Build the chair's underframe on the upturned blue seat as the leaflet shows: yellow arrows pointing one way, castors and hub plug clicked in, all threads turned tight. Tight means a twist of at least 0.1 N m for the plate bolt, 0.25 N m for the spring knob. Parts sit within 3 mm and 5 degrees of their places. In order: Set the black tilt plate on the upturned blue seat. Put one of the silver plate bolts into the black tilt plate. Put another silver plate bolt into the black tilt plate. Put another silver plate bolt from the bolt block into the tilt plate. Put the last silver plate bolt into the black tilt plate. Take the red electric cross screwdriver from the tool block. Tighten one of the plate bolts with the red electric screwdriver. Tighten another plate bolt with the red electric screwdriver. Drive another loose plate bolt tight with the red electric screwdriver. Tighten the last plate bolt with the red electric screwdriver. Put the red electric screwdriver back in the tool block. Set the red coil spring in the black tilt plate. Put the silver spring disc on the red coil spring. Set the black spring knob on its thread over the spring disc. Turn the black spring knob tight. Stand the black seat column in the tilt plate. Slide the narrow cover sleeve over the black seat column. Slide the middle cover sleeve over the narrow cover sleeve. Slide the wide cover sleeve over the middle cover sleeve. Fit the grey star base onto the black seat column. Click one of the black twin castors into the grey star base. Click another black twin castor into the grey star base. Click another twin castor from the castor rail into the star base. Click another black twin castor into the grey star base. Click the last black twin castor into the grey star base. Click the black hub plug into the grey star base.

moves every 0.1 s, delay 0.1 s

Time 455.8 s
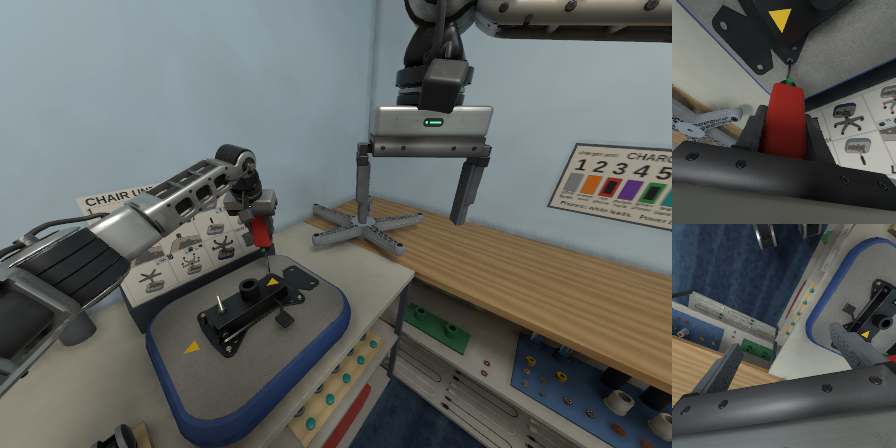C527 R521531311500600500400500503110e582488273 L447574381500594535400500499042e420541298 E502527

hold
L499507500
hold
hold
hold
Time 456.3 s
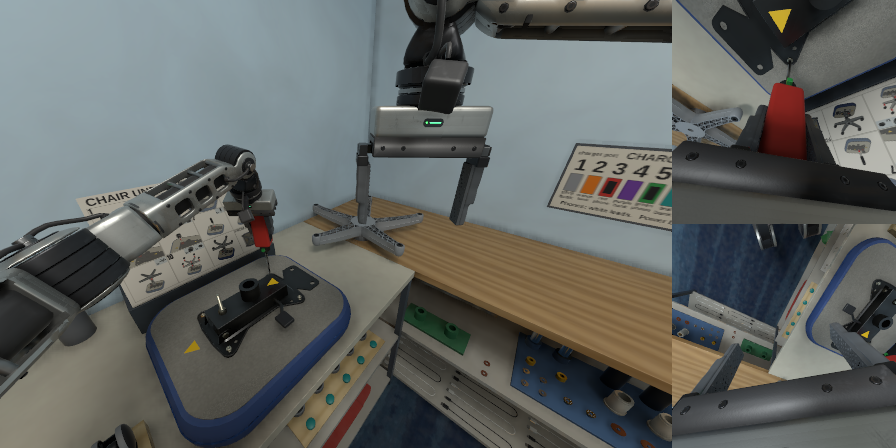C527 R521531311500600500400500503110e582488273 L447574381500593536400500499042e419541298 E502527

L500507501
hold
L500507500
hold
hold
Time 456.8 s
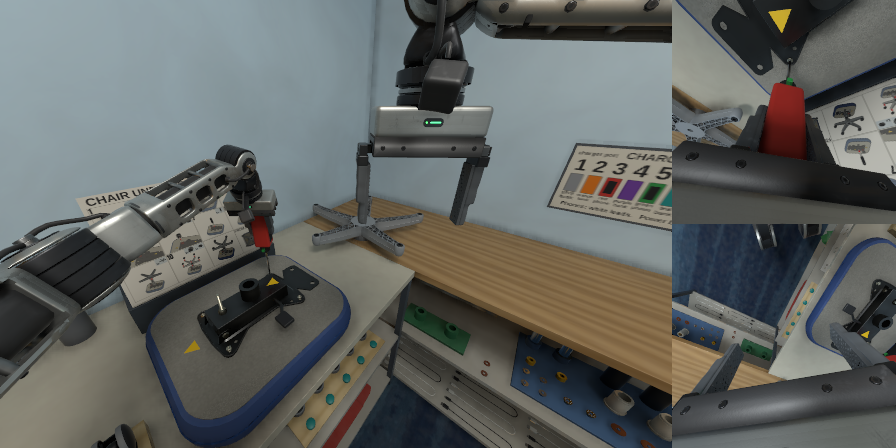C527 R521531311500600500400500503110e582488273 L447574381500594535400500499042e420541298 E502527

L499508501
hold
hold
hold
hold
